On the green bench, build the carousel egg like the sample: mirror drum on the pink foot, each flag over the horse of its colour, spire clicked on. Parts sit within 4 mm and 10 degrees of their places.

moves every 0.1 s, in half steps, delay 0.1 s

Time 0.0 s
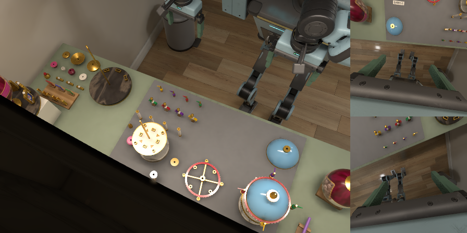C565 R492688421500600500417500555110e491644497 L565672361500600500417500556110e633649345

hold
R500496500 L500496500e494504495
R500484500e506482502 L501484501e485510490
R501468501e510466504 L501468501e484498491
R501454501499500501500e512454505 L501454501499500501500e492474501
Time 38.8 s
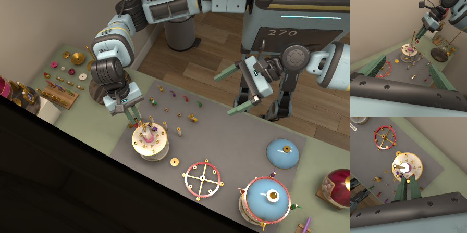C565 R449710342519594471415501448011e446679434 L519681350416550478475500597110e639653341

R494546495500490503500e503512497
R500528500
hold
hold
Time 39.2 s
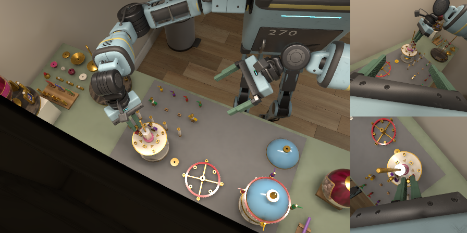C565 R448718341520594472419500441011e447683431 L519681351416550478475501597110e639653341

hold
hold
R497502500499496499500
R497504500497490500500
R500508500
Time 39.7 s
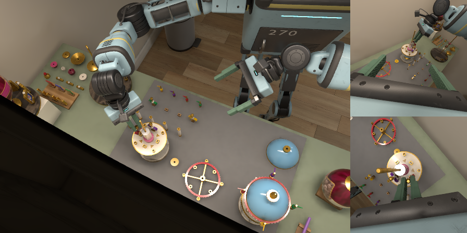C565 R448718341521594472420500440011e447683431 L519681350416550478475500597110e639653341

R500510500
R500510500
R500510500
R500510500
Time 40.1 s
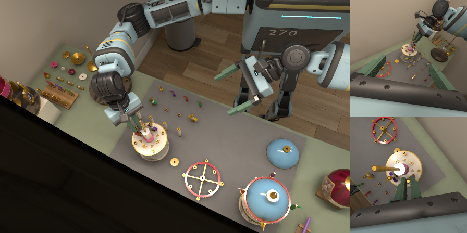C565 R448720341521594472421499438011e447684431 L519681350416550478475500597110e639653341

R500510500
R500510500
R500510500
R500506500
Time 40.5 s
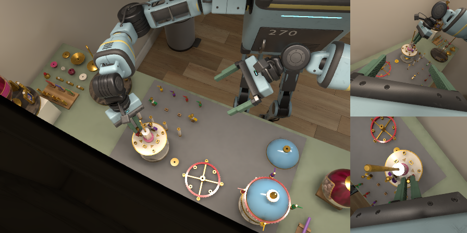C565 R448722341521594472421499438011e447684432 L519681350416550478475500597110e639653341

hold
hold
R500502500500500500504
hold
hold
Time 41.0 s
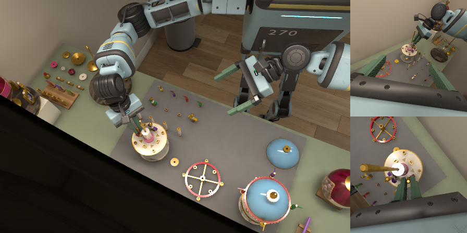C565 R448723341521594472421499438013e447684432 L519681350416550478475501597110e639653341

hold
hold
hold
hold
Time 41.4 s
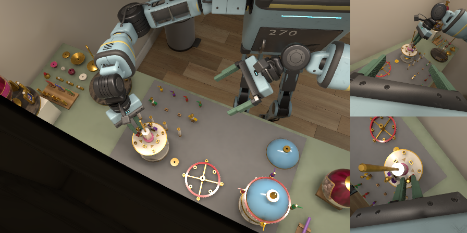C565 R448723341521594472421499438015e447684432 L519681350416550478475500597110e639653341

R500500500500500500514
hold
hold
hold
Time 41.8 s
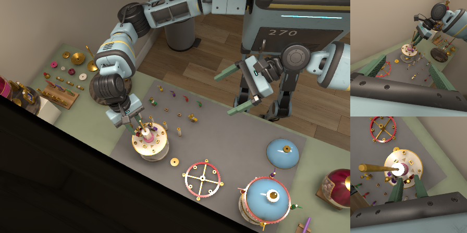C565 R448723341521594472421499438029e447684432 L519681350416550478475500597110e639653341

R499494501 L500500497
R497474503501498499500 L501498493
R505454512503494500500 L503496487501502499500
R531450528504478504500 L503494481503502497500
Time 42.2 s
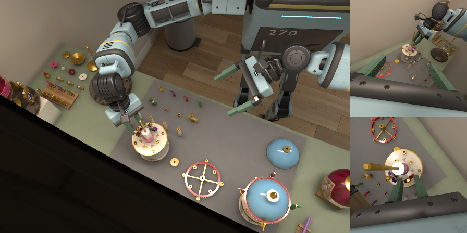C565 R448721341522594472422500438029e447684431 L519681350416550478475501597110e639653341

R561456543509460508500 L503494479502502494500
R580472552512442513500 L504494477501502493500
R588492554513430519500 L505492473501502493500
R591510551511426521500 L507492468502502491500
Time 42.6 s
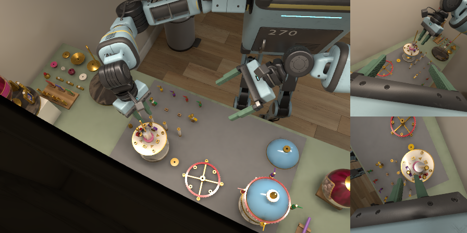C565 R459712350522596484442499419029e446680432 L519679345418553481477500597110e640650341

R589528547510426522500 L506492466504502490500
R582546540506426524500 L506490466504502490500
R574562534503426524500 L505490470501502490500
R565574526499426523500 L505492473499502492500
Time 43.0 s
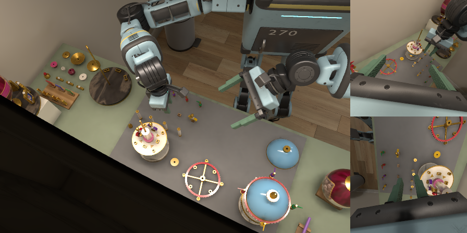C565 R478717360509600499493499400029e447683430 L521677338421559483479499598110e641647342

R559578518496430520500 L504494474501502493500
R550578512494438519500 L503494479502502494500
R543572509495452514500 L502496483
R532558507496472507500 L502496486
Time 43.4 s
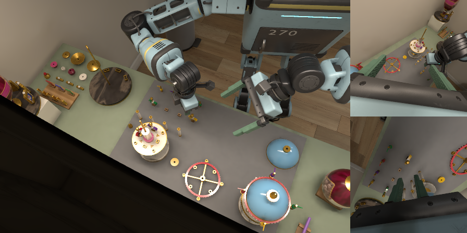C565 R492735365492600496548500412029e450693427 L522676332425564485480500598110e640647342

R520540504497488503500 L502496489
R510518504 L501498493
R504506501
hold
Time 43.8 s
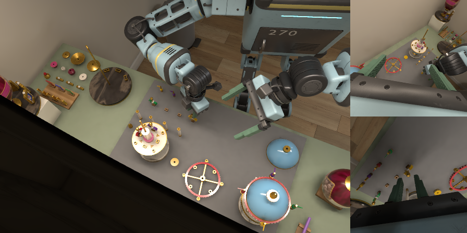C565 R496742366490599493556500417029e450696427 L522675330425564485480500598110e640647342

hold
R497516500
R499532499
R500536500
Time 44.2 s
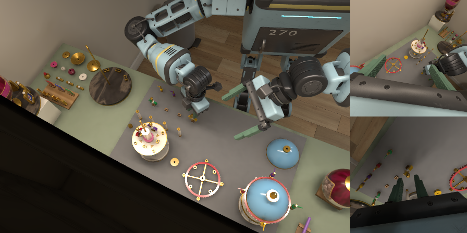C565 R496744366490599493556500417029e451696427 L522675330425564485480500598110e640647342

R500530500
R500518500
R500506500
hold
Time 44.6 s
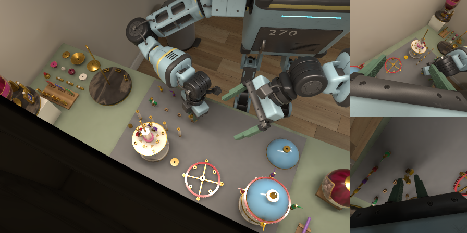C565 R496750365490599493556500417029e451698428 L522675330425564485480500598110e640647342

hold
R500500500500500500480
hold
hold
hold
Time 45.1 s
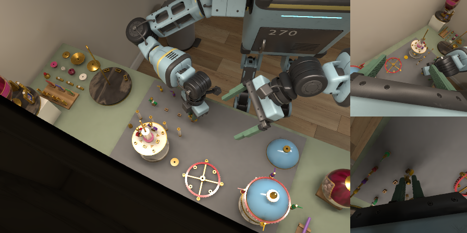C565 R496750365490599493556500417012e451698428 L522675330425564485480500598110e640647342

hold
R500500500500500500497
R500488500
R500468500
R500440500500504500500
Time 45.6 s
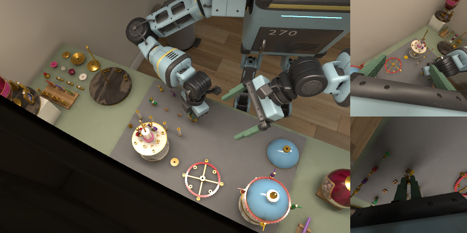C565 R496749366490599493556500417011e451698428 L522675330425564485480500598110e640647342

R500416500500508500500
R500398500500520500500
R501382501500538500500
R500386503500548500500e500470455
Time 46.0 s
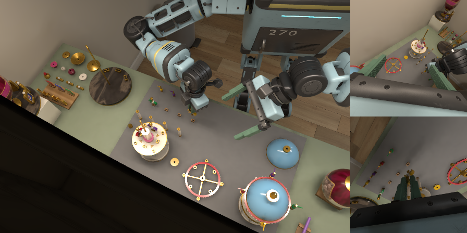C565 R496732365490599494549500413010e450694425 L522675330425564485480500598110e640647342

R500406503500548500500e495446463
R499420501500548500500e490430475
R499424501500546500500e490422481
R500428503501544499500e493424486
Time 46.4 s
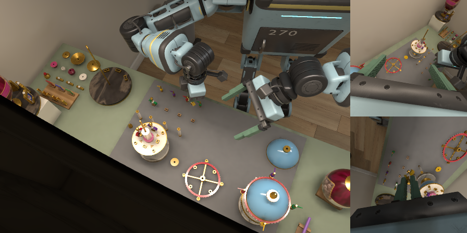C565 R496711366488599497516499401010e449683417 L522675330425564485480500598110e640647342

R500426500500544497500e498426490
R500426500499544499500e501428493
R499428499500544500500e501426499
R496426496500544500500e506424500
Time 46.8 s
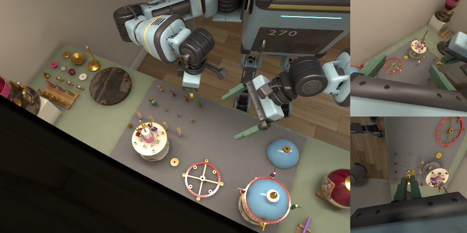C565 R495695366488599502483500402010e448667414 L522675330425564485480500598110e640647342

R493424493500544500500e506424505
R488424489500544500500e510430506 Le500500500
R478420480500550500500e515426508 Le500500500
R466418472500556500500e519420512
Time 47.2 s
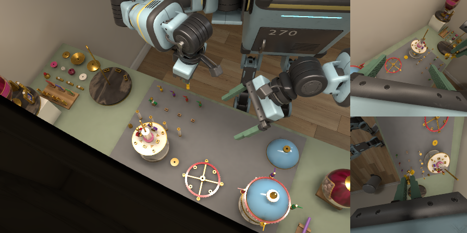C565 R494679365490599506451500413010e450651415 L522675330425564485480500598110e640647342

R448424459500562500500e523428504
R428436442500570500500e527438494
R413460429500574500500e526456480 L500500500
R406484422499576501500e525474466
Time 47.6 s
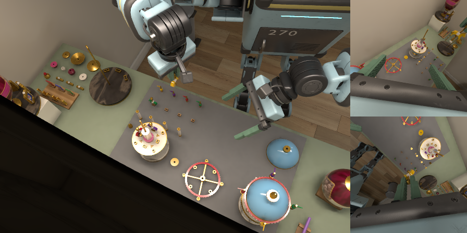C565 R483663356494599511417501445010e455636415 L522675330425564485480500598110e640647342

R406510422499576501500e521492455
R409532422500576503500e522506445
R418558430501574501500e518518446
R433586440501574501500e510532455
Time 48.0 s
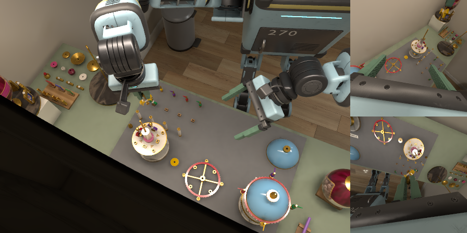C565 R463663339501599512400501499010e460633406 L522675330425564485480500598110e640647342

R454608459500576503500e494540476
R476624476500576503500e481546497
R492628491499570501500e472548513
R500630497500562500500e474550514
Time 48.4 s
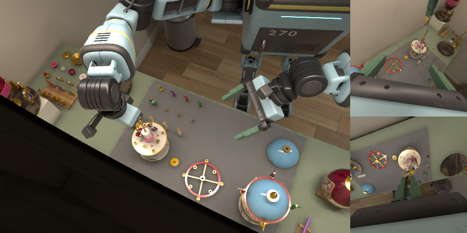C565 R452684330507599511415500553010e460640400 L522675330425564485480500598110e640647342

R501618499500548500500e481544510
R501602499500530500500e488536505
R501576499499514499500e492528503
R500558500500506500500e493534499
